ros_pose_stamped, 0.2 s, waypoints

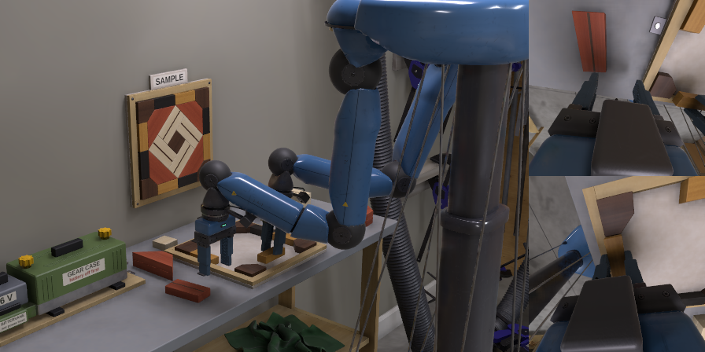R 339 181 62, 0 19 -98, 100 0 0, 28. L 362 366 72, 2 0 -100, 1 -100 0, 64. Base. Camera -868 1646 852, 61 -73 -30, -76 -64 0
right_pose: {position: {x: 0.3387, y: 0.1811, z: 0.0619}, orientation: {x: -0.704, y: -0.704, z: -0.068, w: 0.068}}
right_gripper: {position: 0.0285}
left_pose: {position: {x: 0.3618, y: 0.3657, z: 0.0721}, orientation: {x: -1.000, y: -0.005, z: -0.008, w: 0.001}}
left_gripper: {position: 0.0645}
base: {forward: 0.0000, left: 0.0000, turn_left: 0.000}

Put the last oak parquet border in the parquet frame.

right_pose: {position: {x: 0.3393, y: 0.1782, z: 0.0596}, orientation: {x: -0.700, y: -0.707, z: -0.070, w: 0.072}}
right_gripper: {position: 0.0000}
left_pose: {position: {x: 0.3617, y: 0.3657, z: 0.0722}, orientation: {x: -1.000, y: -0.005, z: -0.008, w: 0.001}}
base: {forward: 0.0001, left: 0.0001, turn_left: 0.000}
